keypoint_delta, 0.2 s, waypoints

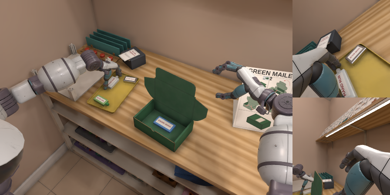R 259 647 690, -69 57 45, -3 -64 77, 74, tips 21 11 153, 30 105 155, 6 105 155. L -242 944 1059, -4 100 3, -53 1 -85, 115, tips 21 10 153, 30 -126 154, 6 -126 155. Base. Camera 1770, -3 72 69, 100 4 0

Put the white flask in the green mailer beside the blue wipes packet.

R500500500500504497500498504t500500500i500500500m500500500 L500500500507500512493500489t500492500i500508500m500507500 B500500500
